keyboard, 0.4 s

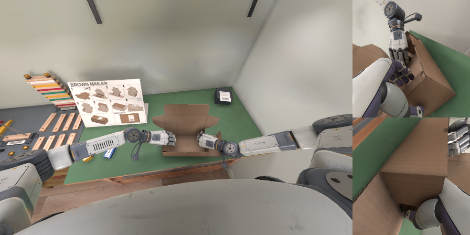R 168 686 330, 2 70 71, -100 -1 3, 0, tips 12 37 124, 21 49 125, 3 48 123, -12 48 120, -27 49 108. L -50 650 278, 30 93 22, -95 30 8, 56, tips 14 -10 125, 21 -81 125, 4 -81 125, -12 -82 122, -27 -84 109. Base. Head -9 54. Camera 705, 0 81 58, 100 0 0

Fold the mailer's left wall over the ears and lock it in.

L> d1 f4 i1 q1 j2 x20 thumb 0 -8 -1 index 0 7 0 middle 0 3 0 ring 0 6 0 little 0 7 0
